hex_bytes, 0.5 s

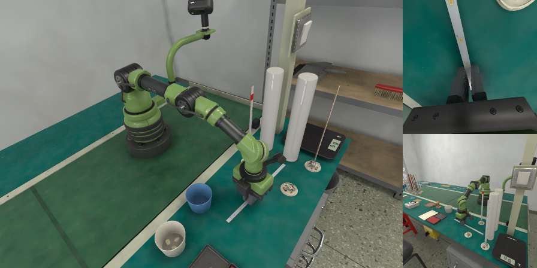R 92 551 380, 0 100 0, 68 0 -73, 9. Camera 1313, -6 63 78, 100 9 0

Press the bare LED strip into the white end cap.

7B78066BE7EE9017E7FF2
